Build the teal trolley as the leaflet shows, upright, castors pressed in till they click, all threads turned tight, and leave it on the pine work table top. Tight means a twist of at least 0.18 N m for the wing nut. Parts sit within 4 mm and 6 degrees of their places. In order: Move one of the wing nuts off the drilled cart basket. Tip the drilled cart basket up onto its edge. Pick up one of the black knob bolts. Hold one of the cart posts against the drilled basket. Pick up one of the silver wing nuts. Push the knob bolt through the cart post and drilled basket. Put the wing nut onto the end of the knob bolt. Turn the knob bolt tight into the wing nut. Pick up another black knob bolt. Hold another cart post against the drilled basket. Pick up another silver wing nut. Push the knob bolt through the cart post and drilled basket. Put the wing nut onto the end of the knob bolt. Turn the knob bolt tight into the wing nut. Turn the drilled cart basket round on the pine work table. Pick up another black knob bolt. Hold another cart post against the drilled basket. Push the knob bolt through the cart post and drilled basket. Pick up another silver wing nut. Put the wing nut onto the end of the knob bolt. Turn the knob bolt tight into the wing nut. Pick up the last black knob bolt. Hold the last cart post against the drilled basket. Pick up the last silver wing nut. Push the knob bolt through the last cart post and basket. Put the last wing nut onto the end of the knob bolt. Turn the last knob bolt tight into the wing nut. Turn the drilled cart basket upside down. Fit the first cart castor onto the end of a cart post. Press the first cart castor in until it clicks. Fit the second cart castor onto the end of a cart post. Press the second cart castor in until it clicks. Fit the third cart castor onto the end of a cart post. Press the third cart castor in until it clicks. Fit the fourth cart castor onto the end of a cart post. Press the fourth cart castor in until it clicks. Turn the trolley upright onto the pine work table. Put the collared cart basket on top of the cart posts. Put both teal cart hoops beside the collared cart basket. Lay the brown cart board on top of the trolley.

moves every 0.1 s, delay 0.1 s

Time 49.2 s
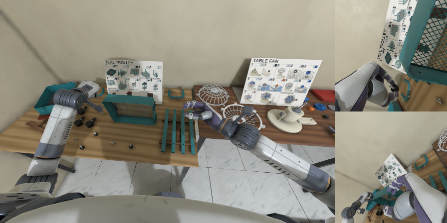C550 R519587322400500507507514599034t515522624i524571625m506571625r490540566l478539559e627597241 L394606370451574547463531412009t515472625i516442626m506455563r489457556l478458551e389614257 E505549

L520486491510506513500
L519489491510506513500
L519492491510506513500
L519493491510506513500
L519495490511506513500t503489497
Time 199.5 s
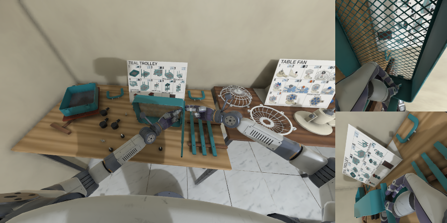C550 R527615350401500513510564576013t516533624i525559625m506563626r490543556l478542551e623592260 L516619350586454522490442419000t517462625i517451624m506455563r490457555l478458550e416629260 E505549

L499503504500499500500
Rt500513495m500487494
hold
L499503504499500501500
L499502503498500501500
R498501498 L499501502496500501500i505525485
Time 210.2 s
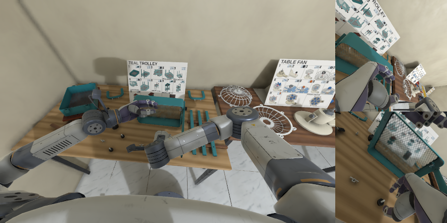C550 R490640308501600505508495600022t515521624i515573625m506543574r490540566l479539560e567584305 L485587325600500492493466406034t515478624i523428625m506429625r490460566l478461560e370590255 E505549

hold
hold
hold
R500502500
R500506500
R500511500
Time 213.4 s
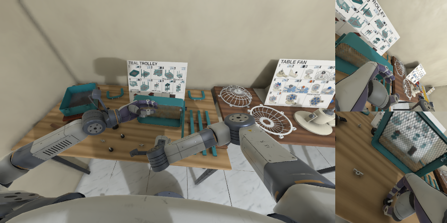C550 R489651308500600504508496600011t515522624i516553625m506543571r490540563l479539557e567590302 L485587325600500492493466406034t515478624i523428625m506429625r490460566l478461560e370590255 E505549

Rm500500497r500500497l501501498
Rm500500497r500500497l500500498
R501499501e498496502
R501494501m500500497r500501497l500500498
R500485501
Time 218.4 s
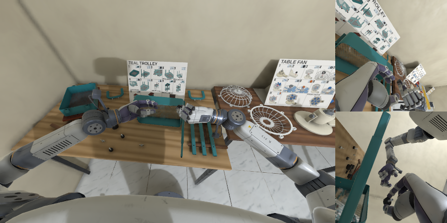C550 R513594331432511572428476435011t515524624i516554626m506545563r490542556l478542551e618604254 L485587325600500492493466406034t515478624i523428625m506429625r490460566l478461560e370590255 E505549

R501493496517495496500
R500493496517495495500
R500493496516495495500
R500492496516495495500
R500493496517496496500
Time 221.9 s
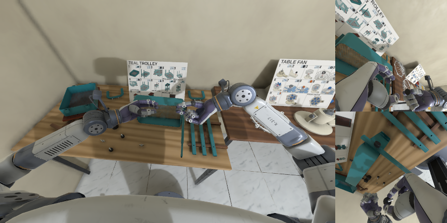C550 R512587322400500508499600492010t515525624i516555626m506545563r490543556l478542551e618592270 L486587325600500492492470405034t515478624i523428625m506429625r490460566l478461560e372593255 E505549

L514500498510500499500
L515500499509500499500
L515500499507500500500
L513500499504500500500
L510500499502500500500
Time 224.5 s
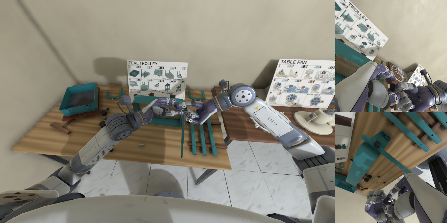C550 R512587322400499508499600492010t515525624i516555626m506545563r490543556l478542551e618592270 L508585323599512500502487401030t515476624i523430625m506431625r490460566l478461560e401621261 E505549

Lt500497500i500505500m500505500
Lt500497500i500505500m500505500
Lt500497500i500505500m500505500
Lt500497500i500505500m500505500
Lt499496500i500505500m500505500
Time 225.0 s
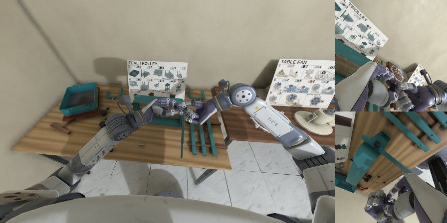C550 R512587322400499508499600492010t515525624i516555626m506545563r490543556l478542551e618592270 L507585323599512500502487401018t516472624i523438625m506439626r490460566l478461560e401621260 E505549

Lt499501500i500505500m500500499
Lt500499500i500501500m500502499
Lt501494498i500502499m500504498r500500499l501500499
Lt501488497i499503498m500506498r500500497l501500497
Lt501491498
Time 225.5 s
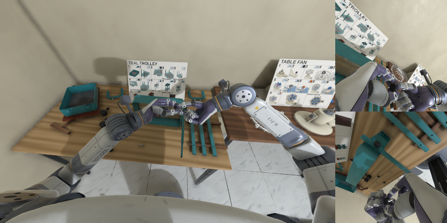C550 R512587322400499508499600492010t514525624i516555626m506545563r490543556l478542551e618592270 L507585323599512500502487401016t515471624i524441625m506440625r490460566l479461559e401621260 E505549

Lr500500497l501500497
Lt500492498r500500497l501499497
Lr500500497
Lr500500497l500500498
Rt501505499i501495498 Lt501491498r500500497l500500498
Rt501500500i500499500 Li500504499l500500498
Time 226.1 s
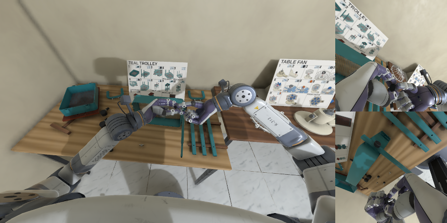C550 R512587322400499508499600492010t514525624i516555626m506545563r490543556l478542551e618592270 L508585323599512500502487401015t515470624i523441625m506440625r490460560l479460554e401621261 E505549

Rt500498500i500502500 Lt501490498r500499497l500499498
Rt500496500i500504500 Lm500506498
Rt500490500i499516499m500500502r500499502l500499501 Li499504499l500499499
Rt500492500i499517499m500499505r500500504l501497503 Lr499499499l500499499
Rt500498500i499511499m500499504r500499504l501498505 Lt500490497
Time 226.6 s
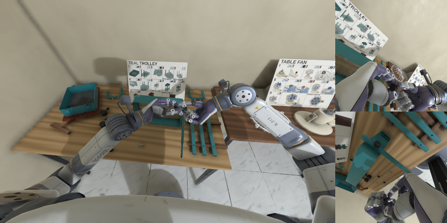C550 R512587322400499508499600492018t515520624i516561626m506545564r490543556l478541551e618592270 L507585323599512500502487401015t516470624i524441625m506440626r490459557l479460552e401621260 E505549

Rt500506500m500499507r500498506 Lr500498499l500499499
R501500500m500500506r500498505l500500502
R503500500i500499500m500500505r500499504l500500503
R508500499t500502500
R515500499r500500502l500500503
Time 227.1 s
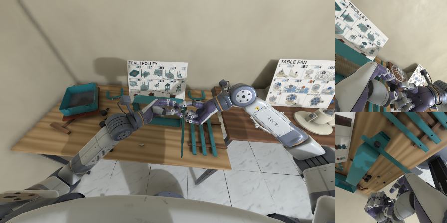C550 R512587322400499508499600492021t515521624i515572625m506543573r490540564l479539556e618592270 L507585323599512500502487401015t516470624i524441625m507440626r490457556l478458551e401621260 E505549

R520500498m500500501
R522500498
R520500498
R514500499
R508500500
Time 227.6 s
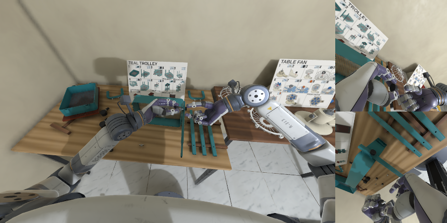C550 R523587321400499508499600492020t515522624i515571625m506543574r490540566l478539559e624589262 L507585323599512500502487401015t516470624i524441625m507440626r490457556l478458551e401621261 E505549

hold
R500500500
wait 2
Rt500499500i500502501m500500501
Rt500492501i501509502m499501510
Rt500480502i503520502m498515535
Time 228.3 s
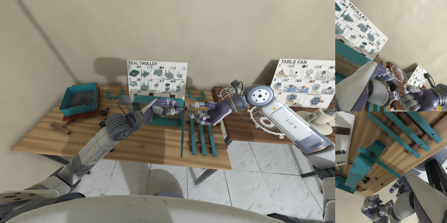C550 R524587321400499508499600492022t515521624i515573626m506543575r490540566l478539559e625589261 L507585323599512500502487401015t516470624i524441625m507440626r490457556l478458551e401621260 E505549

Rt500473500i507527499m497544547
Rt500475497i504522497m499557537
Ri505514497m502542515
Rm503523502
Rm502510499
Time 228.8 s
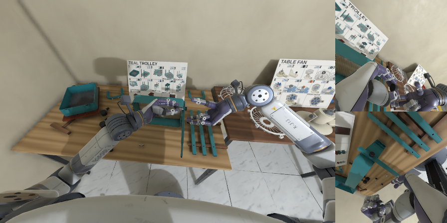C550 R524587321400499508499600492096t515489623i523606624m506600625r490540566l478539559e625589261 L507585323599512500502487401015t516470624i524441625m507440626r490457556l478458551e401621260 E505549

Ri501500500m500506500
Rm500503500
hold
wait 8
R501498500499502500500t500508501i500494501m500495500
R503496499497504501500t500517501i500485501m500488500
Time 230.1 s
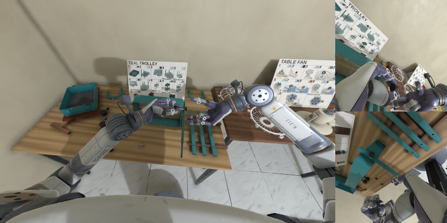C550 R524587321400499508499600491096t515489623i524605624m506606625r490540566l478539559e625588261 L507585323599512500502487401015t516470624i524441625m507440626r490457556l478458551e401621260 E505549

R505492498494507501500i500486501m500488500
R507488498492511502500t500513500i500489500m500488500
R508486498491513503500t500514500i500489500m500488500
R509487498489513503500t500515500i500489500m500488500
R509487498489513503500t500513500i500489500m500488500
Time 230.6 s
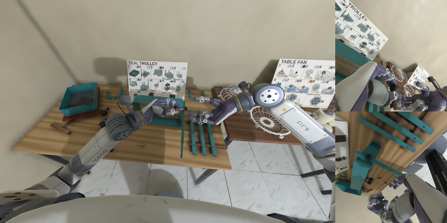C550 R527582321403498524494598481063t515509624i523586626m506589625r490540566l478539559e628585258 L507585323599512500502487401015t516470624i524441625m507440626r490457556l478458551e401621260 E505549

R508488498489513503500t500503500i500489500m500488500
R507490497488513503500t500501500i500495500m500493500
R507491497488513503500t500502500i500496500m500495500
R507494498487513503500m500497500
R506496498487512503500t501502500i500497500
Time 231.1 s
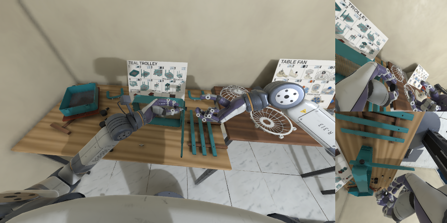C550 R532576321412501548481591462039t515520624i523573626m506574625r490540566l478539559e632579253 L507585323599512500502487401015t516470624i524441625m507440626r490457556l478458551e401621261 E505549

R504499498487511503500t501506499i500495499m500496499r500500497l501500498
R504501498487511503500t500501500i500500499m500499500r499500500l501500500
R503503498487511502500i500501500r500500501
R503505498486511502500
R502507498485511502500m500501500l500500501
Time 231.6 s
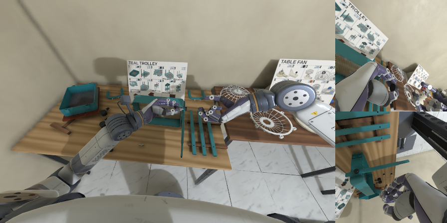C550 R535577320424511564467578447032t515524624i523570625m506571625r490540566l479539559e634576250 L507585323599512500502487401015t516470624i524441625m507440626r490457556l478458551e401621261 E505549

R501509498485510501500t500499500
R501510498485509501500
R501511497485509501500
R500512497485510500500
R500512498485509499500
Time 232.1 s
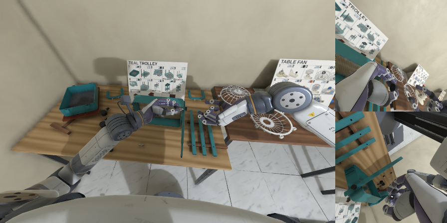C550 R536583319438531572452558434034t515522624i523571625m506571625r490540566l479539560e634575251 L507585323599512500502487401015t516470624i524441625m507440626r490457556l478458551e401621260 E505549

R499511498484509499500
R499509498484509499500 Lt501490497
R500507498485508498500
R501506498485508498500
R500504499485509498500
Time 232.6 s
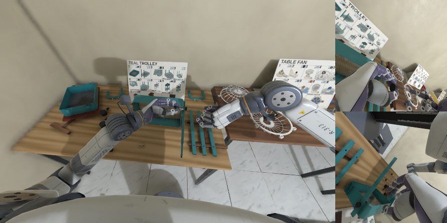C550 R537588318450552570443541429034t515522624i523571625m506571625r490540566l479539560e633575256 L508585323599512500502487401015t516470624i524441625m507440626r490457556l478458551e401621260 E505549

R500502499485509497500
R501501500485509496500
R501500500485509497500
R501499501486510497500
R502499502486510496500
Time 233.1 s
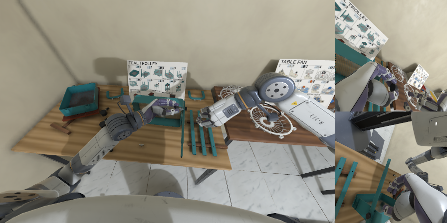C550 R538591317466574558431522431034t515522624i523571625m506571625r490540566l479539560e629574264 L508585323599512500502487401014t516470624i524441625m507440626r490457556l478458551e401621260 E505549

R502499503486510496500
R501501504486511497500
R501503506487511497500
R501505507487511497500
R501507508487512497500
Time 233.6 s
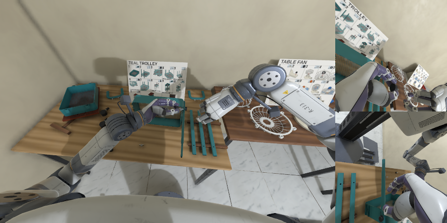C550 R539591319480588543421512440034t515522624i523571625m506571625r490540566l479539560e626573270 L508585323599512500502487401014t516470624i524441625m507440626r490457556l478458551e401621260 E505549

R501509509487512497500
R500513509487512498500
R500516510488512498500
R499520511488513498500
R499522512488513498500
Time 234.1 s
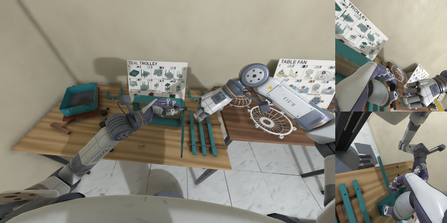C550 R540598323492597524409503458034t515522624i523571625m506571625r490540566l479539560e623574275 L508585323599512500502487401014t516470624i524441625m507440626r490457556l478458551e401621260 E505549

R499525513487512498500
R498526514488512498500
R498528514488513498500
R498530514488513498500
R498533515488513499500
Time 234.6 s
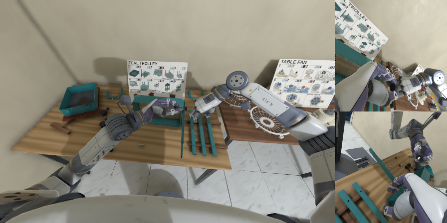C550 R539613330499600498401499483034t515522624i523571625m506571625r490540566l479539560e616580280 L508585323599512500502487401014t516470624i524441625m507440626r490457556l478458551e401621260 E505549

R498534515489513499500
R498535514489512499500
R498534513490510499500
R498529509494507499500
R499525505497505499500
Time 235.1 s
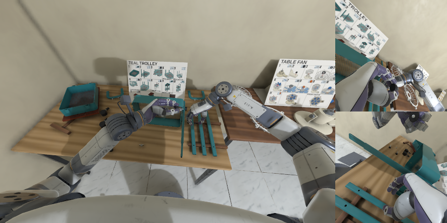C550 R538630336499598479400499503034t515522624i523571625m506571625r490540566l479539560e610586283 L507585323599512500502487401014t516470624i524441625m507440626r490457556l478458551e401621260 E505549

R500517502
R500510501
R500505500500500500500
hold
hold
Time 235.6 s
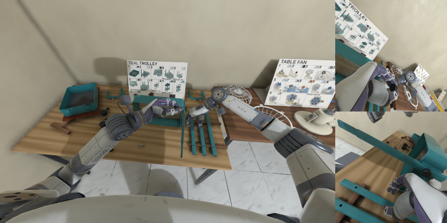C550 R538638337498597476400500508034t515522624i523571625m506571625r490540566l479539560e608589283 L507585323599512500502487401014t516470624i524441625m507440626r490457556l478458551e401621260 E505549

R500502500
R500506500
R500511500
R500514500
R499516500
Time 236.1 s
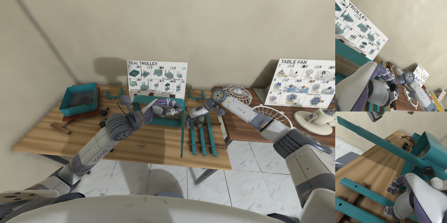C550 R538641337498597476400500508034t515522624i523571625m506571625r490540566l479539560e607590283 L507585323599512500502487401014t516470624i524441625m507440626r490457556l478458551e401621260 E505549

R499516500
R500512500
R500508500
R500504500
hold
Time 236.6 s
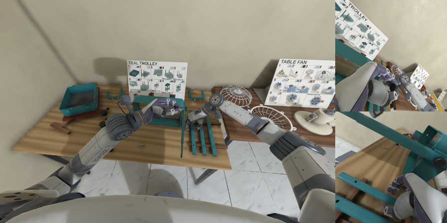C550 R538648337498597476400500508034t515522624i523571625m506571625r490540566l479539560e606593283 L507585323599512500502487401014t516470624i524441625m507440626r490457556l478458551e401621260 E505549

hold
Rt500505500i500495500m500495500
hold
Ri500495500m500495500
Rt500504500i500495500m500495500
Rt500504500i500495500m500495500
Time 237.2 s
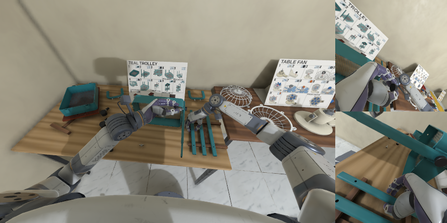C550 R538648337498597476400500508025t515527624i523566625m506567625r490540566l479539560e606593282 L507585323599512500502487401014t516470624i524441625m507440626r490457556l478458551e401621260 E505549

Rt500504500i500495500m500495500
Rt500499500i500494500m500495500
Rt500502499i500498499m500499499
Rt501507498i500497498m500498498r500500498l500500499
Rt501513496i499497498m500498498r500500497l500500497
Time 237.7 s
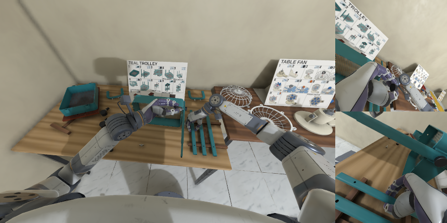C550 R538648337498597476400500508018t515527625i524560626m506561626r490540566l479539560e606593283 L508585323599512500502487401014t516470624i524441625m507440626r490457556l478458551e401621261 E505549

Rt501513497i499496499m500496499l501500497
Ri499495499r500500497
Rt501510497m499495498r500500497l501501497
Rt501510498i499494498r500500497
Rr500500497l500500498
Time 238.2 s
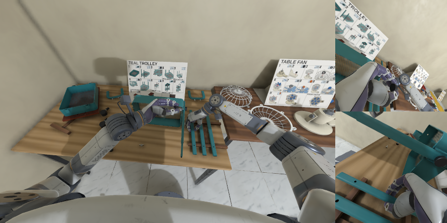C550 R538648337498597476400500508016t515531624i524562626m506562625r490540562l479539556e606593283 L507585323599512500502487401014t516470624i524441625m507440626r490457556l478458551e401621261 E505549

Rm500495498r500500497l500500498
R500497500
R500493500r500501497l500501498
R500487500
R501482500
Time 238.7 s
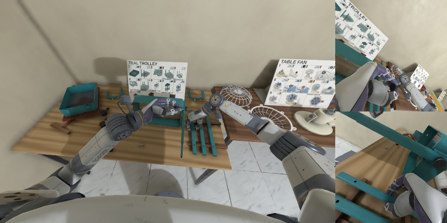C550 R538647337498597476400500508016t515530624i524561625m506562625r490540558l479540553e606592282 L507585323599512500502487401014t516470624i524441625m507440626r490457556l478458551e401621260 E505549

R502474499r499501499l500501499
R503467498
R505460498500501501500
R507455497501501502500r500502499
R509451496501501501500
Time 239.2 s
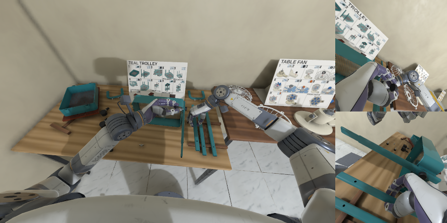C550 R539632337498597476400500508016t515530624i524561625m506562625r490542556l478542551e610586283 L507585323599512500502487401014t516470624i524441625m507440626r490457556l478458551e401621260 E505549

R511449495501502501500
R511449496502501500500
R510449497502500500500
R503453500501499500500
R496457503
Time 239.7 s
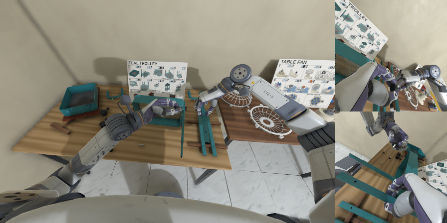C550 R545604335496598480401498510016t515530624i524561625m506562625r490543556l478542551e617575281 L507585323599512500502487401014t516470624i524441625m507440626r490457556l478458551e401621260 E505549

R488465505498498500500
R483474506496498500500
R485484506497499499500
R490491504498499498500
R495496501
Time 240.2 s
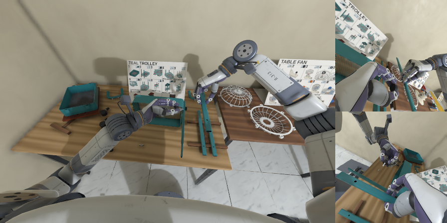C550 R539588337497597477400499508016t515530624i524561625m506562625r490543556l478542551e612568289 L508585323599512500502486401014t516470624i524441625m507440626r490457556l478458551e401621260 E505549

hold
hold
hold
R500498500 L500498500
R500491500e501491499 L500491500e499490501
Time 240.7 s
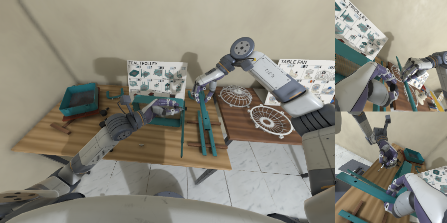C550 R538587337499597476400500507016t515530624i524561625m506562625r490543556l478542551e610567290 L507585323599512500502486401014t516470624i524441625m507440626r490457556l478458551e401621260 E505549

R500482500e501482500 L500483500e499481501
R500476500e500477500 L500477499e500477502
R500475499e500478500 L500475499e501479503
R500477500e500478500 L500477500e501479502
R500482500e500481500 L500483500e500480499
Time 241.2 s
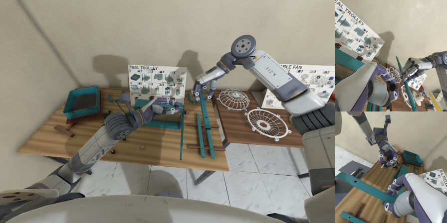C550 R538585337498597476400500507016t515530624i524561625m506562625r490543556l478542551e610567291 L508583323599512500502487401014t516470624i524441625m507440626r490457556l478458551e401622262 E505549

R500489500e501486499 L500490500e499483495
R500496500
Lt499490498
hold
hold
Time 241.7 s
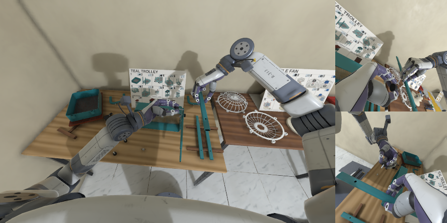C550 R538587337499597476400500507016t515530624i524561625m506562625r490543556l478542551e610567290 L508586323599512500502487401015t516470624i524441625m507440626r490457556l478458551e401621260 E505549

hold
B500503500
B500511500
Lt501489497 B500522500
L497500501500500500500 B500534500
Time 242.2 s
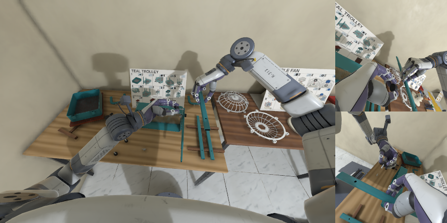C550 R537587337498597476400500507016t515530624i524561625m506562625r490543556l478542551e610567290 L507585323599512500502487401015t515470624i524441625m507440626r490457556l478458551e401621261 E505549

B500545500
B500553500
Lt501488497 B500559500
B500562500
B500563500
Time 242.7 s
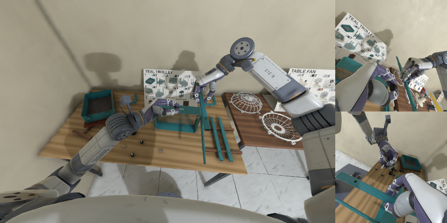C550 R538587337498597476400500507016t515530624i524561625m506562625r490543556l478542551e614567290 L508585323599512500502487401014t516470624i524441625m507440626r490457556l478458551e404621261 E505549

B500563500
B500560500
B500555500
Rt502511497m500496499 B500547500
B500538500
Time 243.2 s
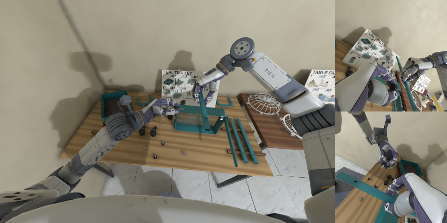C550 R538587337499597476400501507016t515530624i524561625m506562625r490543556l478542551e614567290 L508585323599512500502487401014t516470624i524441625m507440626r490457556l478458551e404621261 E505549

B500527500
B500517500
hold
hold
hold
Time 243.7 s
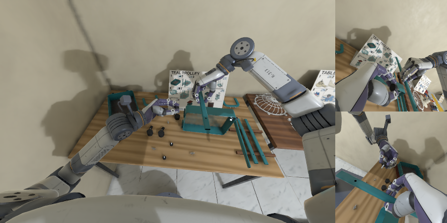C550 R538587337499597476400501507016t515530624i524561625m506562625r490543556l478542551e611567290 L508585323599512500502487401014t516470624i524441625m507440626r490457556l478458551e401621261 E505549

hold
hold
R497497500502499500500 L498505504498500500500 B500500500
R498493499505498501500 L498511508495500500500
R498487498509496501500 L497520515492501500500
